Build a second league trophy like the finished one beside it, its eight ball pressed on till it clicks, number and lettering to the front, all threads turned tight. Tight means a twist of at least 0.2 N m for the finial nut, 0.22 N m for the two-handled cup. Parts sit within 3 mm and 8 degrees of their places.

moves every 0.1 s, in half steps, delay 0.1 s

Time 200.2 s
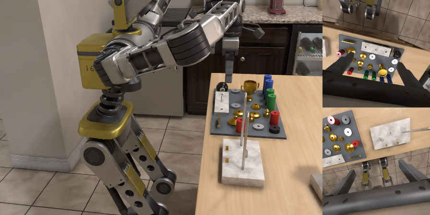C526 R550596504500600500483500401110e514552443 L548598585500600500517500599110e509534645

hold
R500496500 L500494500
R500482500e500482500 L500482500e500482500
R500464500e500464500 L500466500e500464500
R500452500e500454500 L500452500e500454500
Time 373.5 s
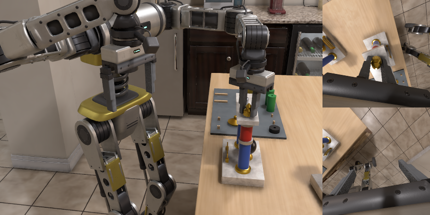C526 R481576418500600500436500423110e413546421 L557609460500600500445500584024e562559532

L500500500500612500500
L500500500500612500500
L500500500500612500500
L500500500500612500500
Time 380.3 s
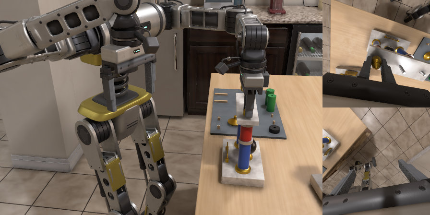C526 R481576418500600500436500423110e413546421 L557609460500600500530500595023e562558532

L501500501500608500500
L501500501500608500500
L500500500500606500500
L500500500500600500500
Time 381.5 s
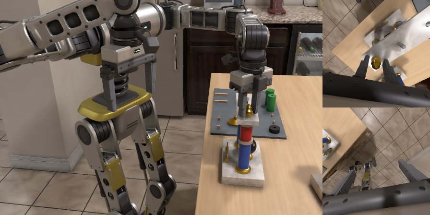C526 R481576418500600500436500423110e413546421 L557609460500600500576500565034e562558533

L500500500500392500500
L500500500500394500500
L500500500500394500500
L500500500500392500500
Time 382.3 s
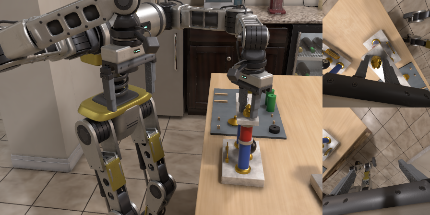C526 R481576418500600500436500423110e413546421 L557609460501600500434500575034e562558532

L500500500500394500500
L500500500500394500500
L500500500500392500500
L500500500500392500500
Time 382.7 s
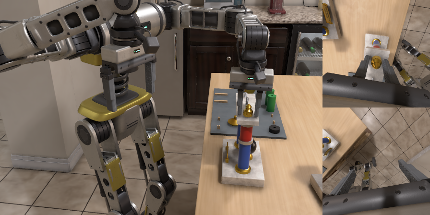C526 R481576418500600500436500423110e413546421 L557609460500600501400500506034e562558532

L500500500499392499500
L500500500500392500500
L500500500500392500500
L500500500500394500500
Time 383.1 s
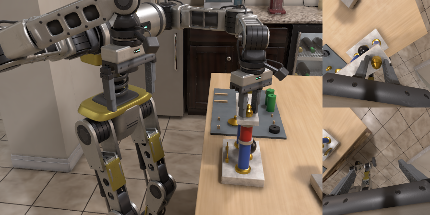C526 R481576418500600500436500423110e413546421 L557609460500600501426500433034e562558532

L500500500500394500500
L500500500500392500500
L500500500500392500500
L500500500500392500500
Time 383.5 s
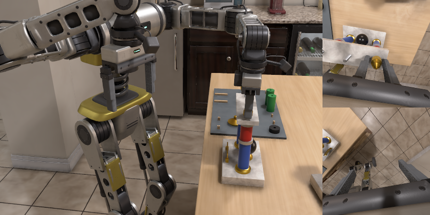C526 R481576418500600500436500423110e413546421 L557609460500600500496500400034e562558532

L500500500500392500500
L500500500500394500500e500506497
L500500500500394500500
L500500500501400501500
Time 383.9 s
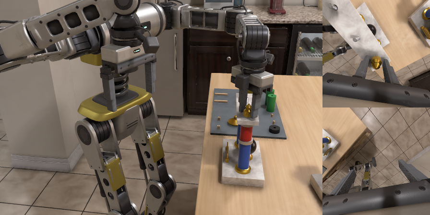C526 R481576418500600500436500423110e413546421 L557609460500600500568500427034e562559532

L500500500500436500500
L500500500500476500500
hold
L500500500
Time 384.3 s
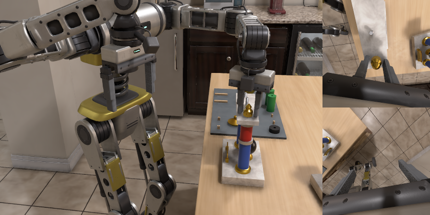C526 R481576418500600500436500423110e413546421 L557609461500600500586500449034e562559532

L499500499500508500480
L500500500500544500500
L500500500500584500500
L500500500500604500500
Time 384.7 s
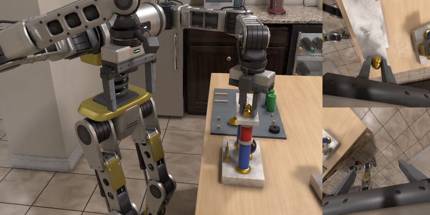C526 R481576418500600500436500423110e413546421 L557609460500600500566500425024e562559532

L500500500500608500500
L500500500500608500500
L500500500500606500500
L500500500500606500500
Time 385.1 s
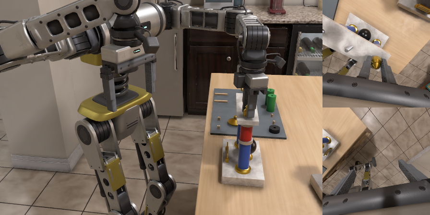C526 R481576418500600500436500423110e413546421 L557609460500600501493501400024e562559532

L500500500500608500500
L500500500500608500500
L501500501500608500500
L501500501500608500500
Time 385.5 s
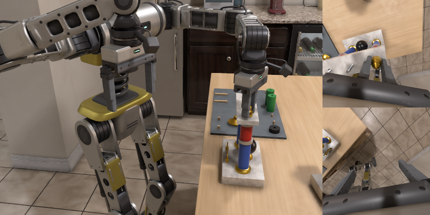C526 R481576418500600500436500423110e413546421 L557609460500600501424501435024e562559532

L501500501500608500500
L501500501500608500500
L501500501500606500500
L501500501500606500500
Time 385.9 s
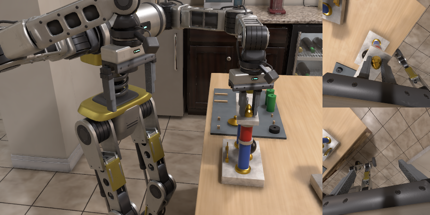C526 R481576418500600500436500423110e413546421 L557609460501600500400501509024e562559532

L501500501500608500500
L501500501500608500500
L501500501500608500500
L501500501500608500500
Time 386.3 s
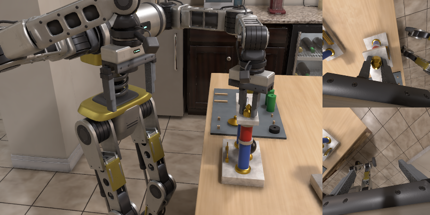C526 R481576418500600500436500423110e413546421 L557609460501600500436500577024e562559532

L501500501500606500500
L501500501500606500500
L501500501500608500500
L501500501500608500500
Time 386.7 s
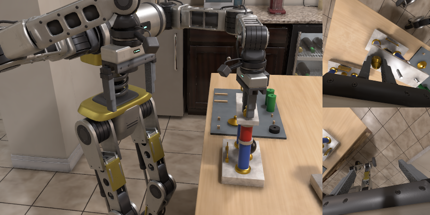C526 R481576418500600500436500423110e413546421 L557609460500600500510500599024e562559532

L501500501500608500500
L501500501500608500500
L500500500500608500500
L500500500500606500500
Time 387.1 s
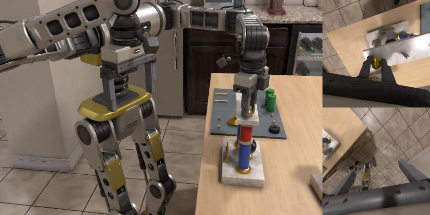C526 R481576418500600500436500423110e413546421 L557609460500600500578500562024e562559533

L500500500500600500500
L500500500500564500500
L500500500500524500500
hold
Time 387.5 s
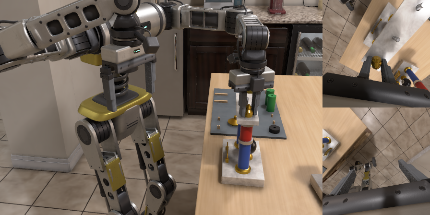C526 R481576418500600500436500423110e413546421 L557609460500600500598500519024e562559532

hold
L500500500500456500510
L500500500500412500500
L500500500500394500500
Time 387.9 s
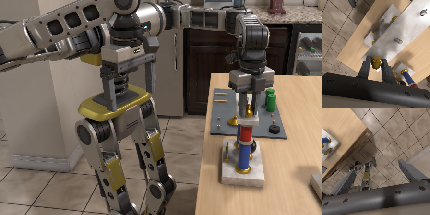C526 R481576418500600500436500423110e413546421 L557609460500600500587500549034e562559533

L500500500500394500500
L500500500500392500500
L500500500500392500500
L500500500500392500500
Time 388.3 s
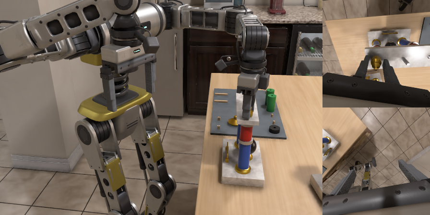C526 R481576418500600500436500423110e413546421 L557609460500600500527500596034e562559532

L500500500500392500500
L500500500500394500500
L500500500500394500500
L500500500500392500500
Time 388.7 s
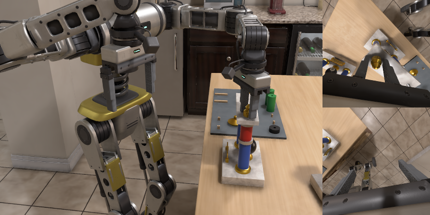C526 R481576418500600500436500423110e413546421 L557609460501600500451500587034e562558532

L500500500500392500500
L500500500500392500500
L500500500500392500500
L500500500500394500500
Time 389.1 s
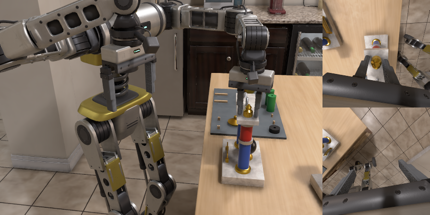C526 R481576418500600500436500423110e413546421 L557609460500600500403500525034e562558532

L500500500500394500500
L500500500500392500500
L500500500500392500500
L500500500500392500500
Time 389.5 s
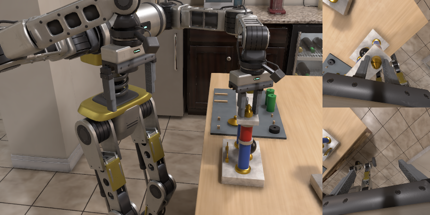C526 R481576418500600500436500423110e413546421 L557609460500600501414500449034e562559532

L500500500500392500500
L500500500500392500500
L500500500500394500500
L500500500500394500500
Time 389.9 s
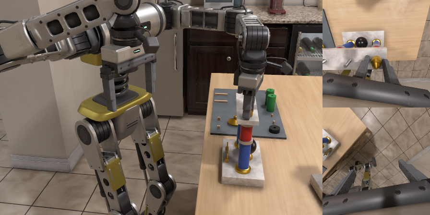C526 R481576418500600500436500423110e413546421 L557609460500600500476500403034e562559532

L500500500500392500500
L500500500500392500500
L500500500500392500500
L500500500500392500500
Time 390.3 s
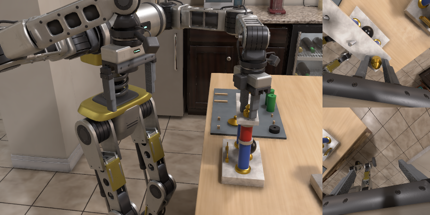C526 R481576418500600500436500423110e413546421 L557609460500600500553500415034e562559532

L500500500500400500500
L500500500501438501500
L500500500501478501500
L500500500500496500500
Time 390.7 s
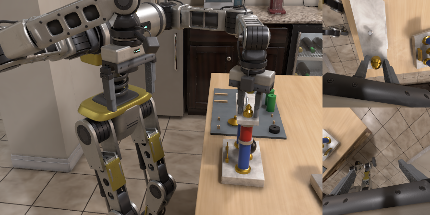C526 R481576418500600500436500423110e413546421 L557609460499600500586501449034e562559532

hold
hold
L500500500500544500480
L500500500500588500500
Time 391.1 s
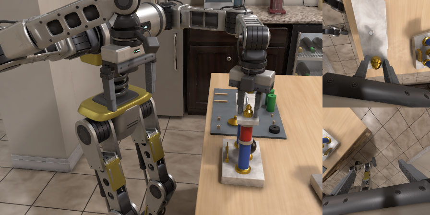C526 R481576418500600500436500423110e413546421 L557609460499600500579500439024e562559532

L500500500500606500500
L500500500500608500500
L500500500500608500500
L500500500500608500500
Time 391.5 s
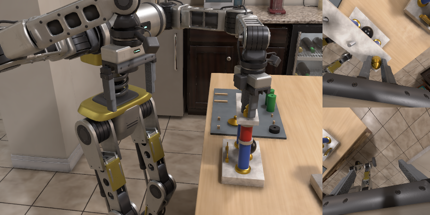C526 R481576418500600500436500423110e413546421 L557609460500600500513501401024e562559532

L500500500500608500500
L500500500500608500500
L500500500500608500500
L500500500500608500500
